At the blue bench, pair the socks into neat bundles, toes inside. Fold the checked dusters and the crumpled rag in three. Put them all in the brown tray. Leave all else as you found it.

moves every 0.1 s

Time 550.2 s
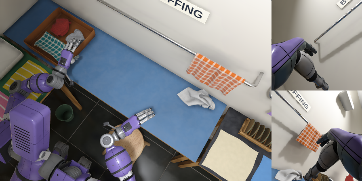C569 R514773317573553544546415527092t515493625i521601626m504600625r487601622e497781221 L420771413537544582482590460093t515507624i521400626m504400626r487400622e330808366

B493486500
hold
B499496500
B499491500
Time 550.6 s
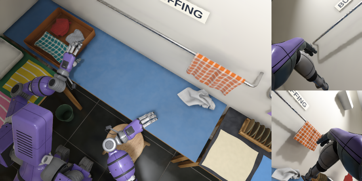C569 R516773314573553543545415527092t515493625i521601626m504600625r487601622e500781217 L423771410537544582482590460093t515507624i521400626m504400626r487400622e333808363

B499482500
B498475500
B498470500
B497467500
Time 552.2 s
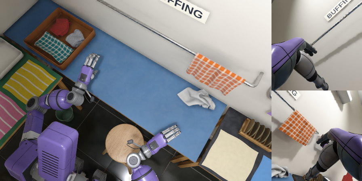C569 R543773299571553546544415529092t515493625i521601626m504600625r487601622e531781201 L446771391534544583483590460093t515507624i521400626m504400626r487400622e358808341

B497477556
B496473567
B496472572
B496471574
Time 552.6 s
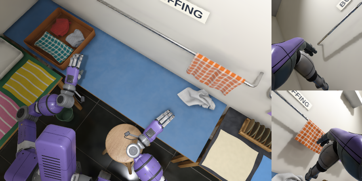C569 R536773318562553558539415536092t515493625i521601626m504600625r487601622e541781220 L423771391518544588491590457093t515507624i521400626m504400626r487400622e346808325

B497472572
B497473569
B497478559
B498483545
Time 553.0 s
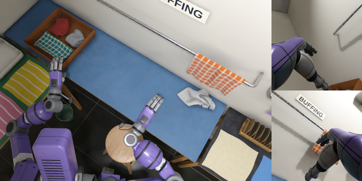C569 R523773336549553569531415543092t515493625i521601626m504600625r487601622e547781241 L399771386501544590499590456093t515507624i521400626m504400626r487400622e336808307

B499489529
B499494514
hold
hold
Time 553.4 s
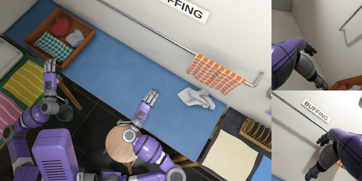C569 R520773341545553572528415545092t515493625i521601626m504600625r487601622e548781247 L393771384496544590502590456093t515507624i521400626m504400626r487400622e334808301

hold
hold
hold
hold
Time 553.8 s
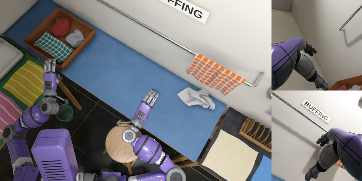C569 R519773341545553572528415545092t515493625i521601626m504600625r487601622e548781247 L393771384496544590502590456093t515507624i521400626m504400626r487400622e334808302

R508500499499501501500
R516501498498503502500
R526501496496504503500
R531501495496505504500
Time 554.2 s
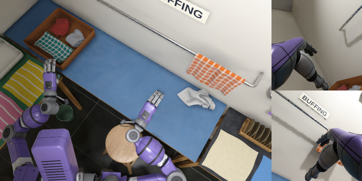C569 R527774340547557568533418547092t515493625i521601626m504600625r487601622e549782243 L393771384496544590502590456093t515507624i521400626m504400626r487400622e334808302

R534501494495505504500
R535502494495506504500
R535502494495506504500
R535502495495506504500
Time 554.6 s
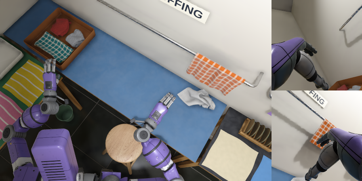C569 R542775337548565559542424549092t515493625i521601626m504600625r487601622e550784236 L393771384496544590502590456093t515507624i521400626m504400626r487400622e334808302

R535502495495506504500
R535502495496506504500
R536502494496506504500
R535502494495505504500
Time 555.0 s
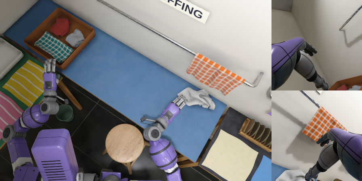C569 R555776335549570552549429550092t515493625i521601626m504600625r487601622e550785232 L393771384496544590502590456093t515507624i521400626m504400626r487400622e334808302

R532502495495505504500
R528501496496505503500
R523501497497504502500
R517500497498503502500
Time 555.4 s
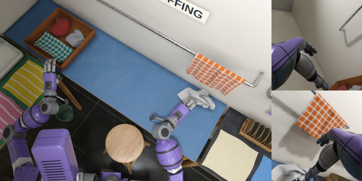C569 R566777333548576544556435551092t515493625i521601626m504600625r487601622e550785231 L393771384496544590502590456093t515507624i521400626m504400626r487400622e334808302

R510500498
hold
hold
hold
R510497499504502494500
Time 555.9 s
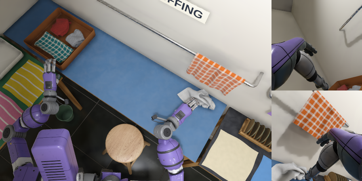C569 R569777332548577543557436551092t515493625i521601626m504600625r487601622e550785231 L393771384496544590502590456093t515507624i521400626m504400626r487400622e334808302

R521494498508503489500
R527493496511504487500
R527493496511504487500
R526494497510503487500
